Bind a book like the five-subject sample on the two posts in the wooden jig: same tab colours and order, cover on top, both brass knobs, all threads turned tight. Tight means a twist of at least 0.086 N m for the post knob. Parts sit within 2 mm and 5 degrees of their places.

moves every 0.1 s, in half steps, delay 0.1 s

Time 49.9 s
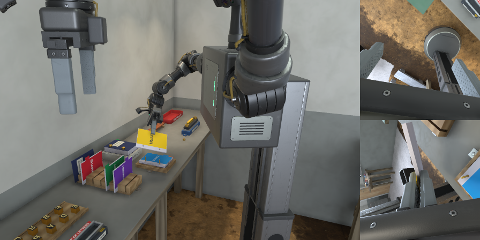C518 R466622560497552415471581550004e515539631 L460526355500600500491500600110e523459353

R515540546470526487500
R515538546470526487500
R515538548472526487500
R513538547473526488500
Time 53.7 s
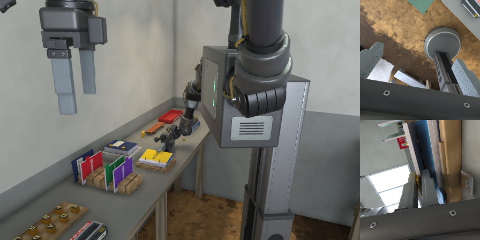C518 R470654577466519408507598518014e518579620 L460526355500600500491500600110e523459353

hold
R503500507
R509500520e521502502
R514500535e529504502
R519498546e533506500
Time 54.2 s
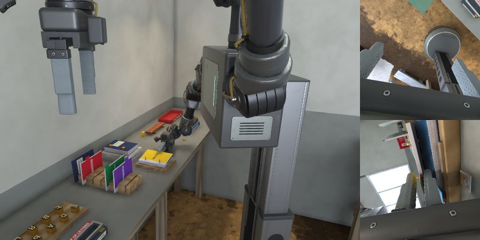C518 R471653579466519408507598518013e521579620 L459526355500600500491500600110e523459353

R518486544505496502500e521484512
R514462531514488507500e491432533
R506442517522480510500e463382548
R502432508527476512500e458360548
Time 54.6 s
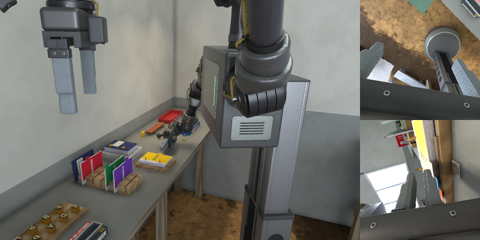C518 R474649587470523407503597523013e520568625 L460526355500600500491500600110e523459353

R496436500527474512500e473366537
R487446491527474512500
R480456481527474512503
R466466469527474512500
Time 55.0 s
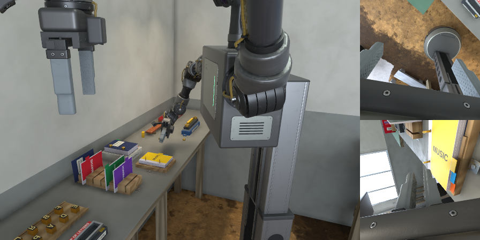C518 R472639587481536409491592538013e517550630 L459526355500600500491500600110e523459353

R456470461530472513505
R444474455530470513500
R444476455529470511500
R444478455529472511500
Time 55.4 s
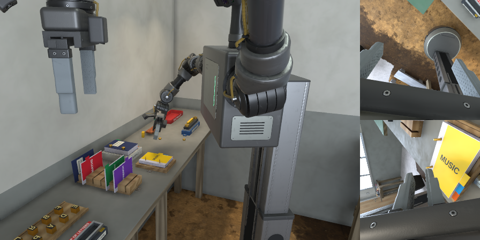C518 R463632579495554416473580553018e513543631 L460526355500600500491500600110e523459353

R445476457530472513504
R445476457530472513500
R445476457530472513500
R443478458529474511500
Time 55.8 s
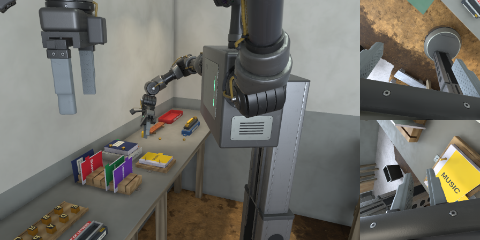C518 R453627570504569428456566561022e503544628 L460526355500600500491500600110e523459353

R441480457527474512500
R437484454527474512500
R434490453530472513503
R432494452530472513500
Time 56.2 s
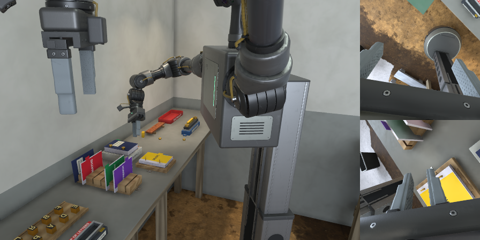C518 R443624563509581441442552563022e492545623 L460526355500600500491500600110e523459353

R429500451530474513500
R427506450528474513500
R422510445528472513500e395484416
R420516444530472513500e397466404
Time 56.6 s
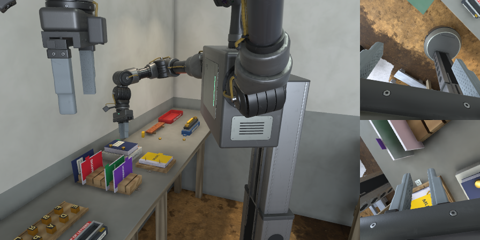C518 R427624552510592463425531558025e468545607 L460526355500600500491500600110e523459353

R418518445530474513500e399464395
R418520445530474513500e411472387
R419520447528474513500e420476383
R421518448528476513500e432482380
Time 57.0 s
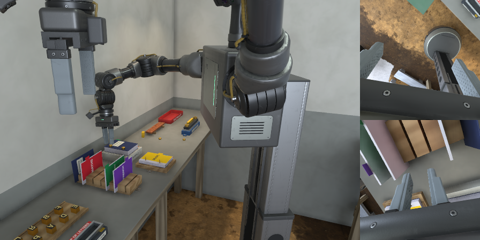C518 R411628541507598483413514547025e450539585 L460527355500600500491500600110e523459353

R428516454526478512500e448492387
R444512464518484510500e461498410
R465508476511488506500
R484506490
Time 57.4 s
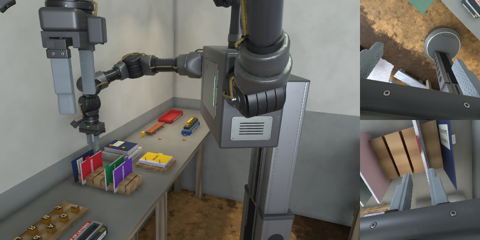C518 R398631532501600498407502536025e442538566 L459526355500600500491500600110e523459353

hold
hold
hold
hold
